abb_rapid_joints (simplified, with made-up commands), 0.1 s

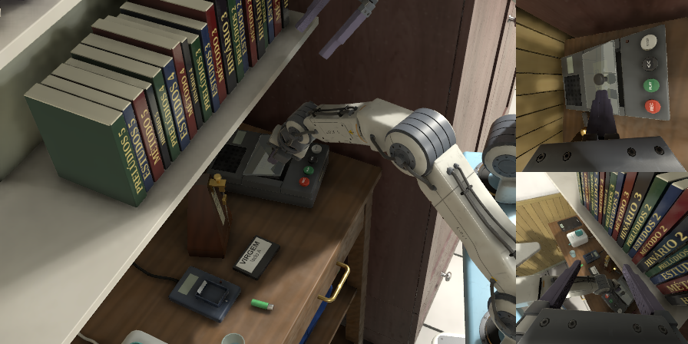R joints 14 -10 84 37 72 131, 672 -139 505, 63 44 -64, 57 -82 0, 80. L joints -38 44 79 8 25 109, 784 -222 96, 39 -37 -85, -88 13 -46, 0. Torso joints 718. Camera 545 859 1257, 17 -66 -74, -98 -17 -8
T_ROB_R: MoveAbsJ [14.1,-10.1,84.1,37.4,72.3,130.6], v10, fine, tool0;
T_ROB_R: g_MoveTo 80.0;
T_ROB_L: MoveAbsJ [-37.7,43.9,78.8,7.6,25.4,108.9], v10, fine, tool0;
T_ROB_L: g_MoveTo 0.0;
Set_torso [717.6];

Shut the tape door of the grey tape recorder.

T_ROB_L: MoveAbsJ [-37.3,45.5,77.5,10.0,27.2,107.0], v100, fine, tool0;
